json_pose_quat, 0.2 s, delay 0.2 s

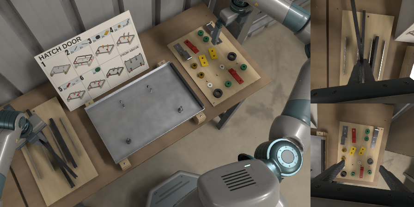R 573 -480 193, 0 0 -100, -1 -100 0, 128. L 610 395 86, 1 0 -100, 25 -97 0, 11. Base. Camera 138 155 1169, 31 -20 -93, -53 -85 0
{"right": {"position": [0.573, -0.480, 0.193], "rotation": [0.000, -1.000, 0.003, 0.002], "gripper": 0.128}, "left": {"position": [0.610, 0.395, 0.086], "rotation": [0.001, -0.992, -0.128, -0.003], "gripper": 0.011}, "base": [0.000, 0.000, 0.000]}

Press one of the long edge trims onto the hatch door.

{"right": {"rotation": [0.001, -1.000, 0.003, 0.002]}, "left": {"position": [0.625, 0.257, 0.104], "rotation": [-0.003, -0.942, -0.335, -0.001], "gripper": 0.000}, "base": [0.000, 0.000, 0.001]}
